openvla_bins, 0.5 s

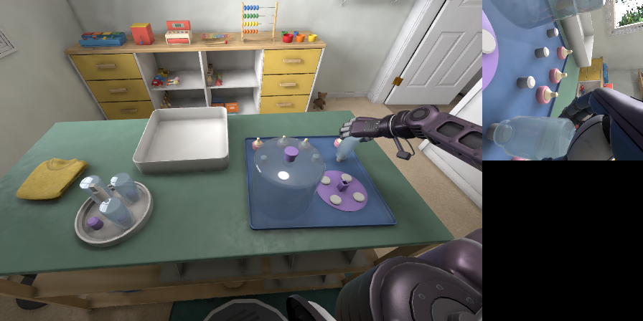R 378 -75 649, 18 15 97, -95 -23 22, 44, tips 13 12 104, 18 69 106, 3 68 105, -11 64 102, -23 64 92. Base. Head -24 47. Camera 545, 0 -68 -73

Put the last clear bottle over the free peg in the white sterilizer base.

90 83 87 128 120 120 93 127 128 128 128 128 128 128 128 128 128 128 128 128 128 128 128 128 128 128 128
